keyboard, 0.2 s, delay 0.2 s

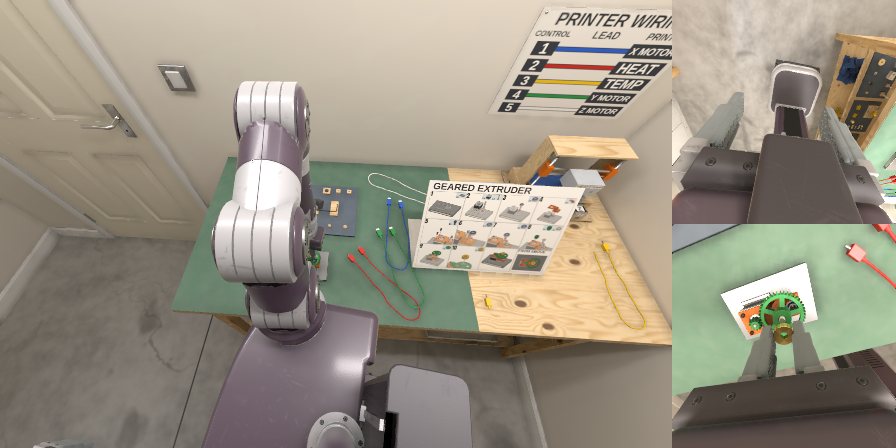R -81 726 353, 0 100 0, 98 0 -20, 24. L -466 626 -130, 0 100 0, 18 0 98, 94. Base. Head -79 58. Camera 1698, 0 85 53, 100 0 0

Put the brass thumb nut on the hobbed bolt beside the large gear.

R> d1 f7 w2 x24
